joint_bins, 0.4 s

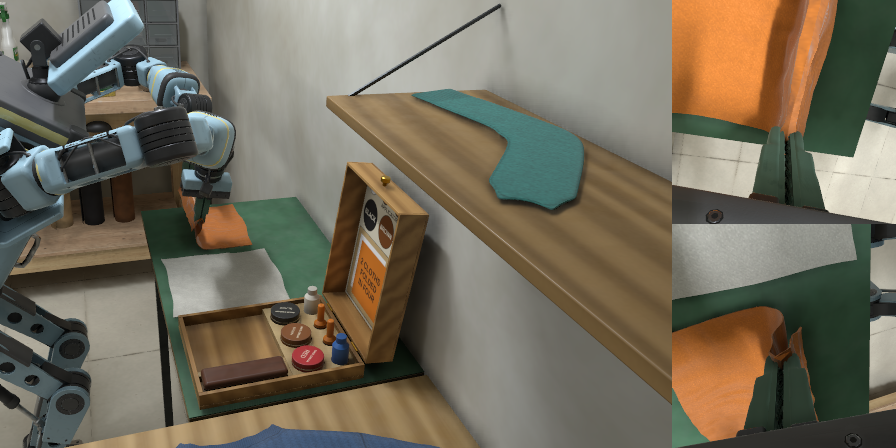R joints 150 28 -121 108 123 -62 153, 452 -94 83, -16 17 -97, -99 -1 16, 2. L joints 137 37 -106 109 -68 74 -22, 453 117 83, -16 -17 -97, -99 -1 16, 2. Torso joints 334. Base. Camera 234 -1554 799, 33 83 -44, 94 -34 6

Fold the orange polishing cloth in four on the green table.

127 127 129 125 130 125 127 7 128 127 128 126 128 129 127 7 128 128 128 128
